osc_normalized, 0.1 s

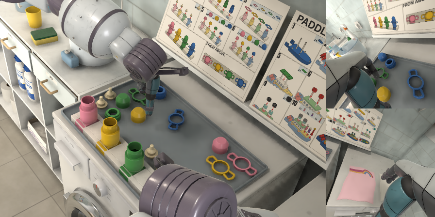R 769 -378 304, 1 0 -100, 100 0 1, 119, tips 21 -14 152, 30 130 154, 6 130 154. L 782 273 99, 1 -1 -100, -15 -99 1, 45, tips 22 -11 153, 23 -97 144, 8 -54 93. Camera 531 -653 912, 23 71 -66, 96 -26 6

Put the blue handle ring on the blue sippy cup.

[0.000, 0.000, 0.000, 0.000, 0.000, 0.000, -1.00, 0.000, 0.000, 0.000, 0.000, 0.000, 0.000, 0.000, 0.000, 0.000, 0.133, -0.015, -0.045, 0.009, 0.008, 0.135, 0.34, 0.000, 0.010, 0.003, 0.000, 0.000, 0.000, 0.000, 0.000, 0.000]
